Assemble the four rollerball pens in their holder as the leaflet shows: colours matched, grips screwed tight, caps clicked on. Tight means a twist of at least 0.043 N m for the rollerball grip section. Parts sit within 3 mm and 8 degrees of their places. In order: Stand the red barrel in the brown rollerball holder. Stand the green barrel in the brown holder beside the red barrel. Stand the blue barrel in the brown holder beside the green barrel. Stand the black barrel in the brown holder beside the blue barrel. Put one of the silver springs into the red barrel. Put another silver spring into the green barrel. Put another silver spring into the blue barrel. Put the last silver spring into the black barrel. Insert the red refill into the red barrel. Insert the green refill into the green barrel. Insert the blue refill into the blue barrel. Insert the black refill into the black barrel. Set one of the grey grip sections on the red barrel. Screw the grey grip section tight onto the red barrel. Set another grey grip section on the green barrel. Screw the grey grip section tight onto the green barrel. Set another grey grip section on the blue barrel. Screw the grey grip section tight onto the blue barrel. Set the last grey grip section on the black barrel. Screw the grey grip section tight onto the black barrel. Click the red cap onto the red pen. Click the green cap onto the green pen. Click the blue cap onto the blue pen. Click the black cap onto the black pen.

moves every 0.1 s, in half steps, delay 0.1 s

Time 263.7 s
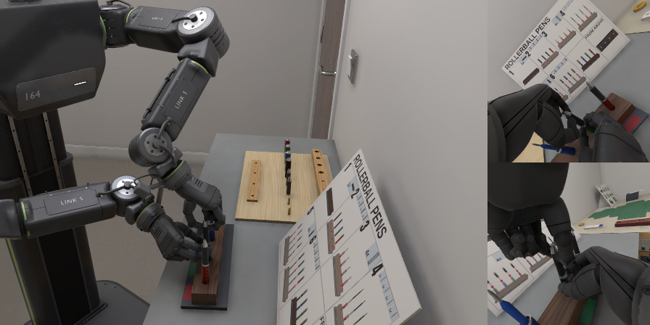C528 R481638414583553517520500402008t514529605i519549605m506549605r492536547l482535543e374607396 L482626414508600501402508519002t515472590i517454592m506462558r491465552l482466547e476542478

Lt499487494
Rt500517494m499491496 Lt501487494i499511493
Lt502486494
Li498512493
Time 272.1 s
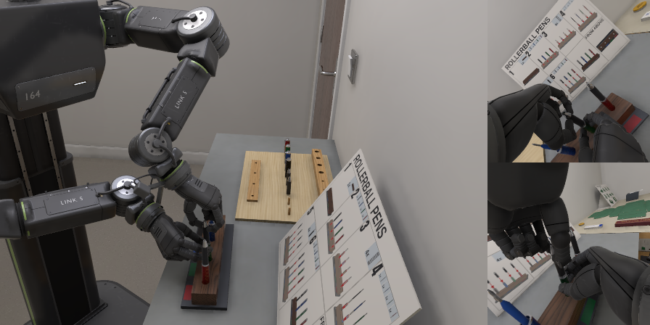C528 R481638414583553517520500402008t512528605i519549605m506549605r492536547l482535543e374607396 L482626414508600501402508519001t511471591i519454592m506462558r491465552l482466547e476542478

Lt498498500i503501500
Lt496500499i504498499
Lt496502500i503497500
Lt499502500i501496500
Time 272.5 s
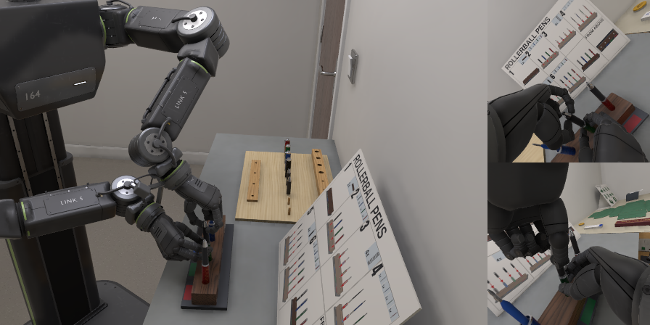C528 R481638414583553517520500402008t512528605i519549605m506549605r492536547l482535543e374607396 L482626414508600501402508519001t507472590i523453592m506462558r491465552l482466547e476542478

Lt504503499i497496500
Lt508503500i493496500
Lt509502500i492497500
Lt506499500i495501500
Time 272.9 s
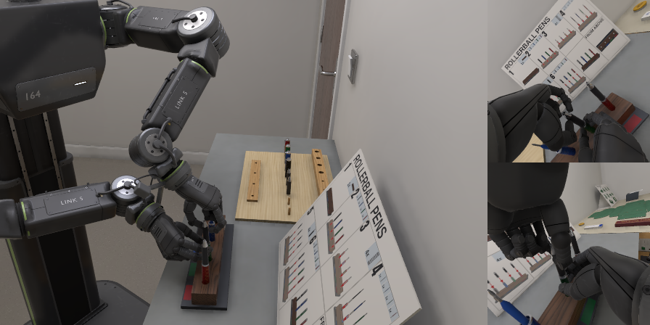C528 R481638414583553517520500402008t512529605i519549605m506549605r492536547l482535543e374607396 L482626414508600501402508519007t513475590i518448592m506462558r491465552l482466547e476542478

Lt503494498i499507498
Lt501488495i501513495
Lt501486494i502514494
Lt498488495
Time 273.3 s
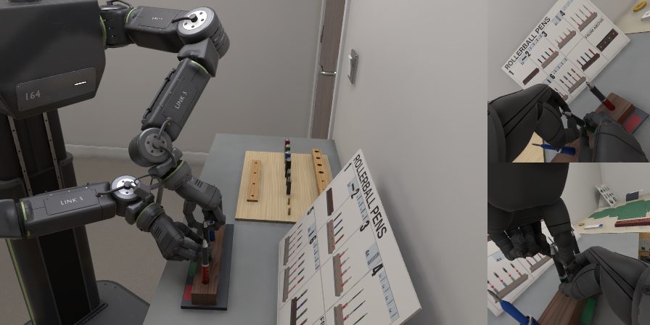C528 R481638414583553517520500402008t512528605i519549605m506549605r492536547l482535543e374607396 L482626414508600501402508519002t515473590i516454591m506462558r491465552l482466547e476542478

hold
Lt499487494
Lt500486493
Li501511493
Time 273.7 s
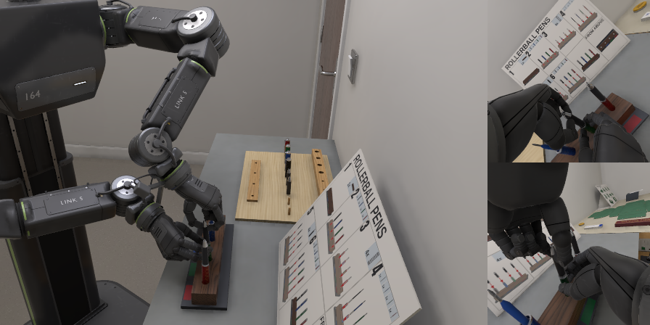C528 R481638414583553517520500402008t512528605i519549605m506549605r492536547l482535543e374607396 L482626414508600501402508519002t513472591i516454592m506462558r491465552l482466547e476542478

Lt501485493
Li500512494
Li498512493
Lt504486494
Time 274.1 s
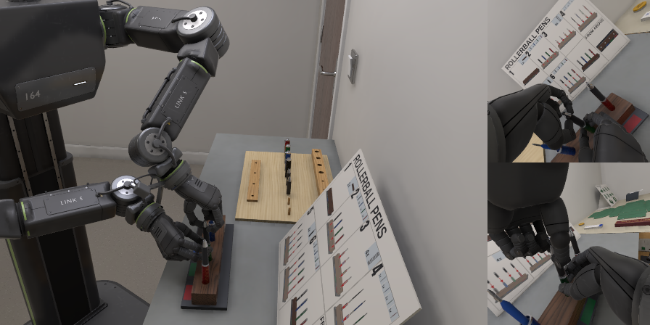C528 R481638414583553517520500402008t512528605i519549605m506549605r492536547l482535543e374607396 L482626414508600501402508519000t510471591i520454592m506462558r491465552l482466547e476542478

Lt498500500i503499500
Lt496502500i505497500
Lt497502499
Lt501503499i499496500
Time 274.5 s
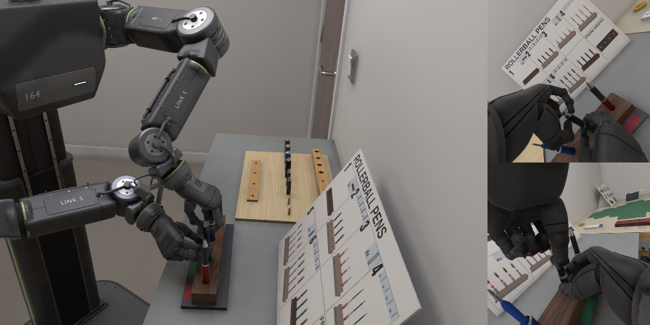C528 R481638414583553517520500402008t512528605i519549605m506549605r492536547l482535543e374607396 L482626414508600501402508519002t507472591i524452592m506462558r491465552l482466547e476542478

Lt506503500i494496500
Lt509503500i491497500
Lt508501500
Rt499516494i499491496 Lt504496498i497505498
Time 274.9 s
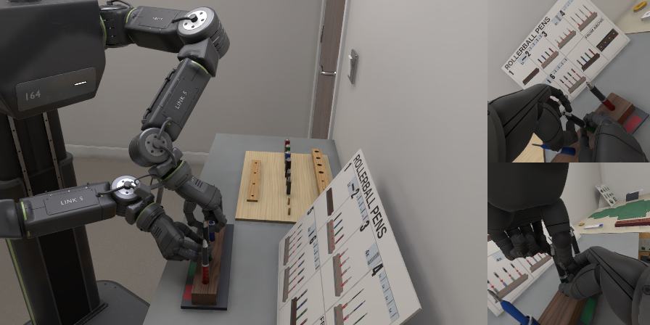C528 R481638414583553517520500402008t512528605i519549605m506549605r492536547l482535543e374607396 L482626414508600501402508519007t514475590i516449592m506462558r491465552l482466547e476542478

Lt502489497i501511496
Lt501486495i503514494
Lt499487495i502512494
hold
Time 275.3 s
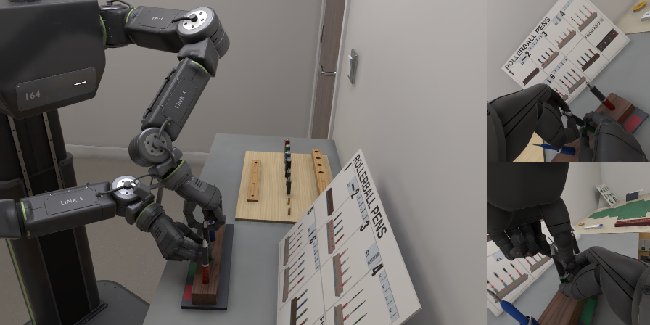C528 R481638414583553517520500402008t512528605i520549605m506549605r492536547l482535543e374607396 L482626414508600501402508519002t515472590i515453592m506462558r491465552l482466547e476542478

hold
Lt500487494i501512493
Lt501487494
Lt501486494
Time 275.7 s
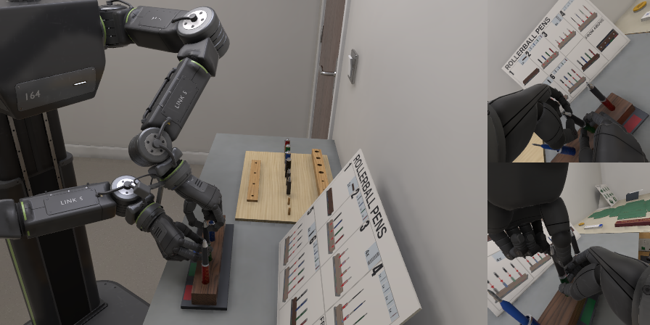C528 R481638414583553517520500402008t512528605i520549605m506549605r492536547l482535543e374607396 L482626414508600501402508519001t512472591i518453592m506462558r491465552l482466547e476542478

Li499512493
hold
Lt503486494i498512493
Lt498499499i503501499
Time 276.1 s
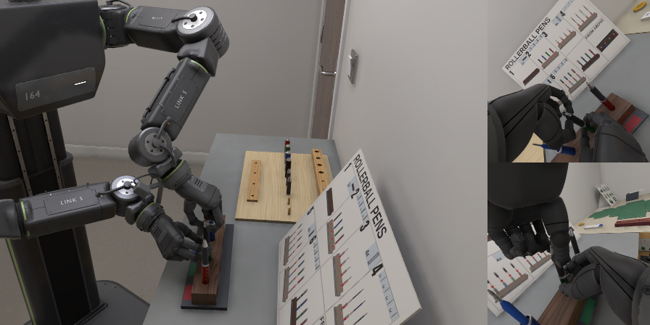C528 R481638414583553517520500402008t512528605i520549605m506549605r492536547l482535543e374607396 L482626414508600501402508519000t510471591i520454592m506462558r491465552l482466547e476542478

Rt501516495 Lt496501500i504498500
Lt496502500i503497500
Lt499503500i500496500
Lt505503500i496496500
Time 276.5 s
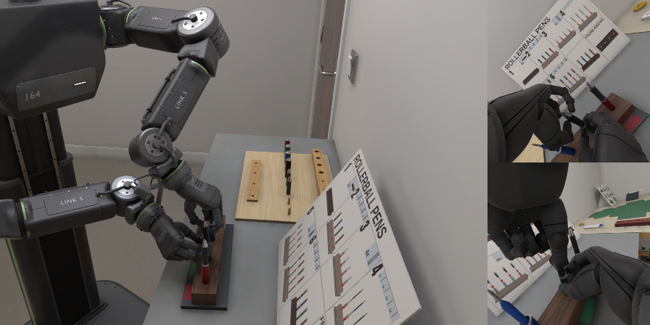C528 R481638414583553517520500402008t512528605i520549605m506549605r492536547l482535543e374607396 L482626414508600501402508519004t506473591i523451592m506462558r491465552l482466547e476542478

Lt509503500i493496500
Lt509502500i493497500
Lt506498499i496502499
Lt503492497i499509497
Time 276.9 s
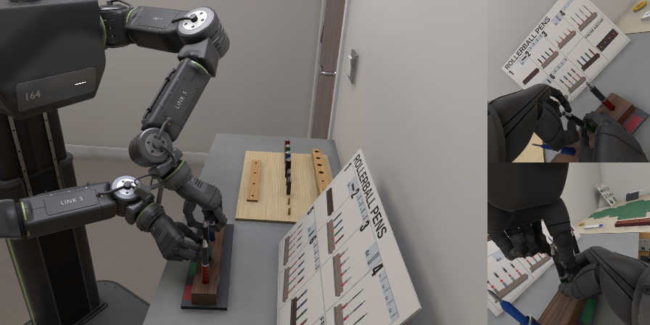C528 R481638414583553517520500402008t512528605i520549605m506549605r492536547l482535543e374607396 L482626414508600501402508519007t515475591i516448592m506462558r491465552l482466547e476542478

Lt501486495i501514495
Lt499487495i502513495
Li502511495
Lt499487494i502511494
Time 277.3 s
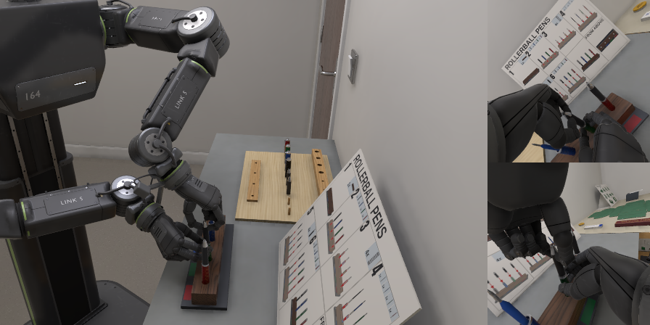C528 R481638414583553517520500402008t512528605i520549605m506549605r492536547l482535543e374607396 L482626414508600501402508519002t515473591i515454592m506462558r491465552l482466547e476542478

Li502511493
Lt500486493
Li500512493
Lt502486493
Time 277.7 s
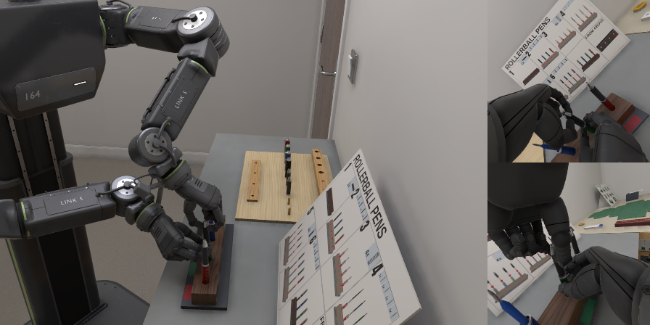C528 R481638414583553517520500402008t512528605i520549605m506549605r492536547l482535543e374607396 L482626414508600501402508519001t512472591i518454592m506462558r491465552l482466547e476542478

Li499512493
Lt502485493
Lt504488495i498510495
Lt501492497i499506497
